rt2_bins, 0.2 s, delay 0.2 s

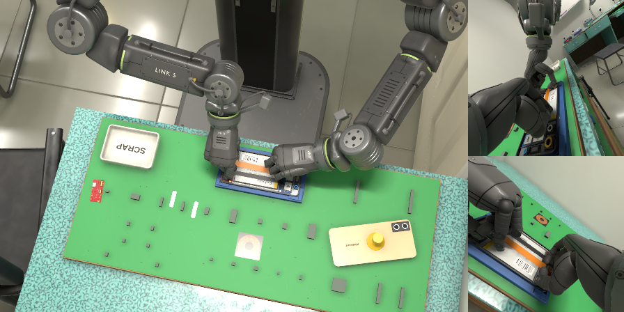R 408 55 30, 1 13 -99, 100 1 2, 3, tips 14 27 91, 15 47 92, 5 38 52, -9 36 47, -18 35 43. L 388 136 37, 2 -39 -92, -29 88 -38, 0, tips 17 -37 67, 14 -42 105, 5 -36 63, -8 -34 55, -19 -33 50. Base. Camera 871 203 1462, -32 -10 -94, -22 98 -3

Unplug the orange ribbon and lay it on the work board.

0 128 128 129 128 128 128 255 128 128 128 128 128 128 128 128 128 128 128 128 128 128 128 128 128 128 128 128 128 255 128 128 128 128 128 128 128 128 128 128 128 128 128 128 128 128 128 128
